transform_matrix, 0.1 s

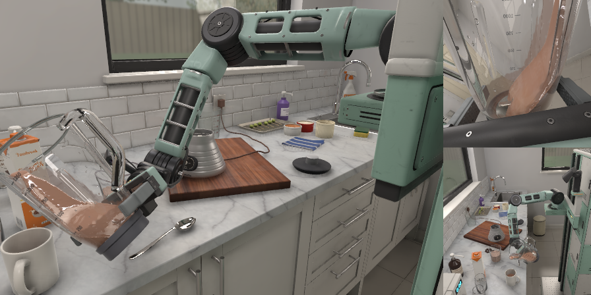R 450 383 165, -59 81 -1, 66 47 -59, 105. Camera 23 506 422, 72 -62 -31, -65 -76 0
matrix: 0.470 0.659 -0.588 0.450 0.351 0.472 0.809 0.383 0.810 -0.586 -0.009 0.165; gripper: 0.105

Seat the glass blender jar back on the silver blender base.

matrix: 0.408 0.699 -0.587 0.455 0.303 0.503 0.809 0.386 0.861 -0.508 -0.007 0.167; gripper: 0.095
